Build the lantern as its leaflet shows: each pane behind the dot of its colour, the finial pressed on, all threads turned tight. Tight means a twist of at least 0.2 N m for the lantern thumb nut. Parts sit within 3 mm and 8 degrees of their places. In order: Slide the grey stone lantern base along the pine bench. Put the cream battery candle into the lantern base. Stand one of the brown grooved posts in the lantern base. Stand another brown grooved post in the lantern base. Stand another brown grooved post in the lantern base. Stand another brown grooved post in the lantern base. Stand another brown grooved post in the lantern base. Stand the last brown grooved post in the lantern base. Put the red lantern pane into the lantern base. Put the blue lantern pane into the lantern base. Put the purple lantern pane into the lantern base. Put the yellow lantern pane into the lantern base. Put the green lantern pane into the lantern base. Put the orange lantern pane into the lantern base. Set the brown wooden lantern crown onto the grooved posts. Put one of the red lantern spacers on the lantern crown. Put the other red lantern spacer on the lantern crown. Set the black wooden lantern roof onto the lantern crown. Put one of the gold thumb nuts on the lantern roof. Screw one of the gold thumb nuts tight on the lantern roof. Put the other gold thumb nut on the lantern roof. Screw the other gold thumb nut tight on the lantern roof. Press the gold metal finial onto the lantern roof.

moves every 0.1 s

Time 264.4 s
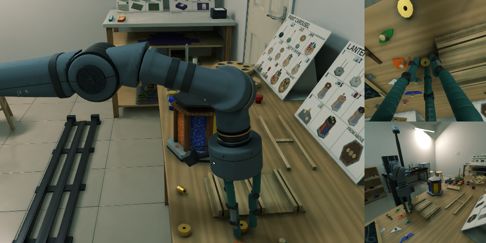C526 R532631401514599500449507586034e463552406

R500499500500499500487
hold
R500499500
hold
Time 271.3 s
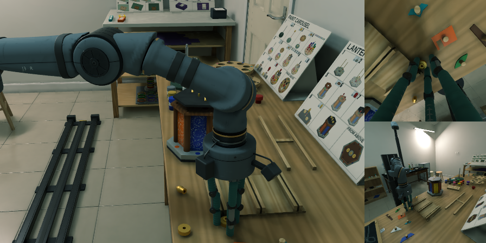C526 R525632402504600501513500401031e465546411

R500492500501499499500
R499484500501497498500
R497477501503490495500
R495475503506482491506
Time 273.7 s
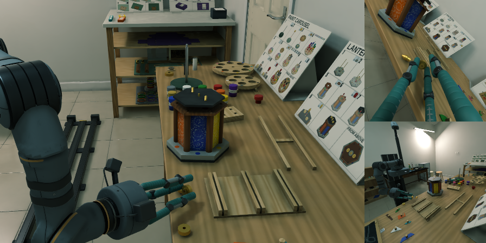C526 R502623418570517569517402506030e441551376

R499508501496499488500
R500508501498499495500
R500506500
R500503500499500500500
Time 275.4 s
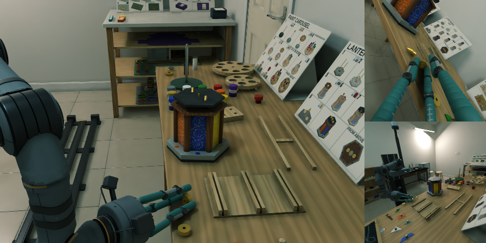C526 R502629418571513569509401509030e441562376

hold
hold
hold
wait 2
R500500500500500500511
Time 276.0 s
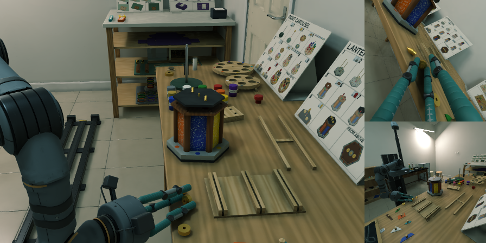C526 R502629418571513569509401510030e441562376

hold
hold
hold
R499497499
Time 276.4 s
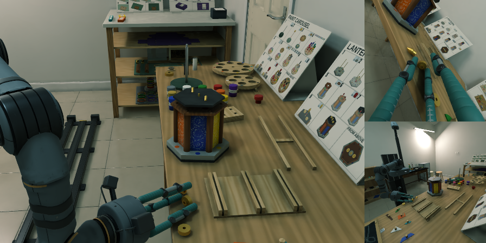C526 R502629418571513569509401510041e441562376

R496490497
R494484495499500502500
R495484495494500507500
R496488496489500512500
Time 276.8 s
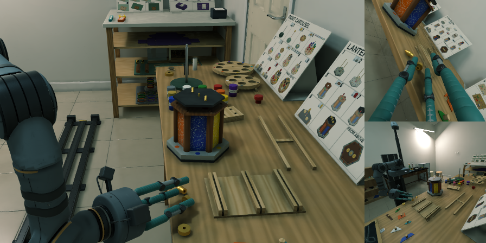C526 R500624417571517569512401511041e440552375

R498491499486499516500
R499492500484499518500
R500492501483500519500
R501493502483500520500
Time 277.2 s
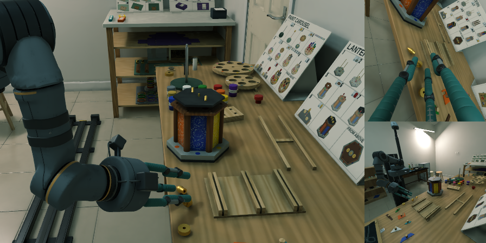C526 R499620416561552560538414535041e440526386

R503494503483500520500
R505495504483500520500
R506496505483500519500
R507497506483500519500
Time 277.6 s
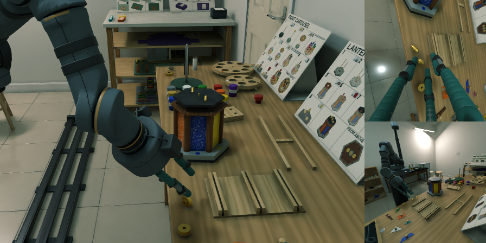C526 R501618418541580543559441554041e443509404

R508498506484500518500
R509500507484501517500
R509503508483501518500
R508505507483501518500
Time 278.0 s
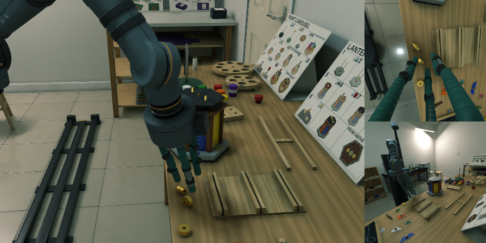C526 R505617422517596521571473565041e449507417

R506508505484501516500
R503510502485501514500
R501510500487501512500
R500509499490501509500
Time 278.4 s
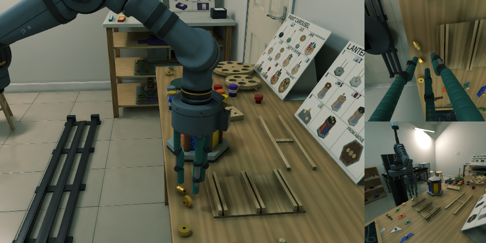C526 R506620423498600501574501567041e458519427

R499509499494500505500
R498509499497500502500
hold
hold
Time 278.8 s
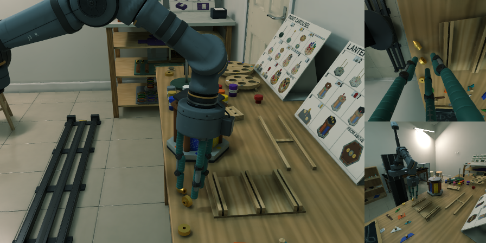C526 R506624423491599492574512566041e460524430

hold
R500508499500496500500
R500516499500493501500
R499517499
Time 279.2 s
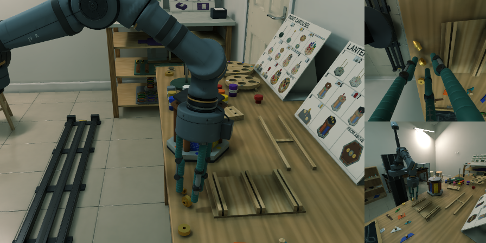C526 R506626423491599492571512569041e461526430

R499512499
R499506499
hold
hold
